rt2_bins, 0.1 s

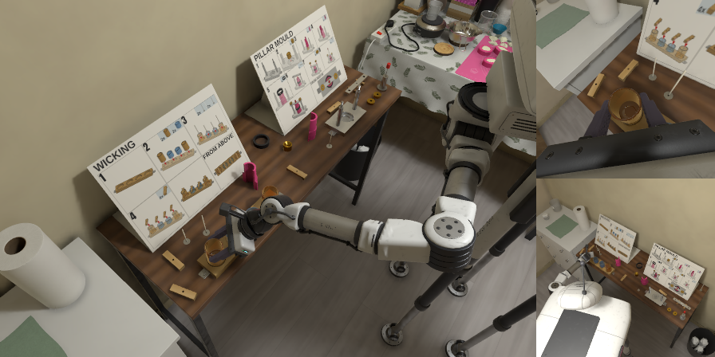R 795 394 74, 67 33 -67, 44 -90 0, 49. Base. Camera 528 782 961, 18 -58 -79, -96 -30 0

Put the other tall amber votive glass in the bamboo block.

0 128 128 125 128 128 128 163 128 128 128
